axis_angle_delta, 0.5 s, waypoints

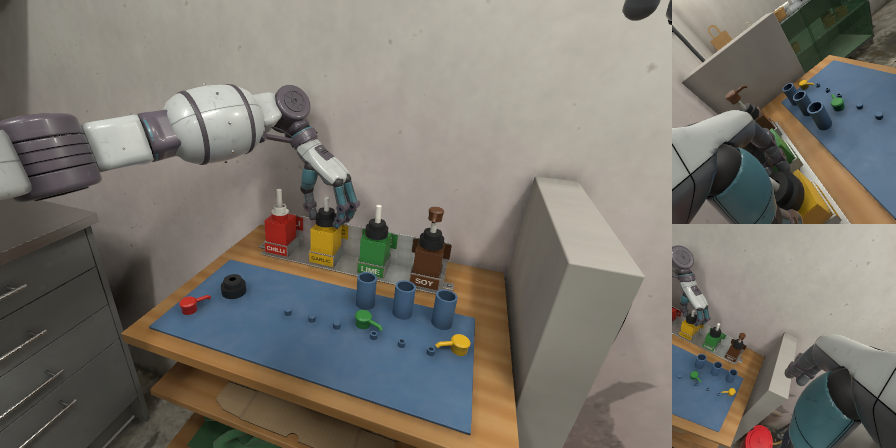R 520 -330 509, 0 0 -100, 100 0 0, 119, tips 21 -14 152, 30 130 154, 6 130 155. L 918 86 120, 0 1 -100, 4 100 1, 46, tips 21 -24 153, 30 -91 155, 5 -90 155. Camera 255 -270 472, 80 40 -44, 46 -89 2

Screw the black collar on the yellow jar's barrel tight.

right position: 0.0 0.0 0.0; rotation: -0.94 0.18 0.29 0.2; thumb: 0.0 0.0 0.0; index: 0.0 0.0 0.0
left position: 0.0 0.0 0.0; rotation: 0.00 -0.01 1.00 35.2; gripper: 5.8; thumb: 0.1 0.5 0.0; index: 0.0 -0.5 0.0; middle: 0.0 -0.8 0.0
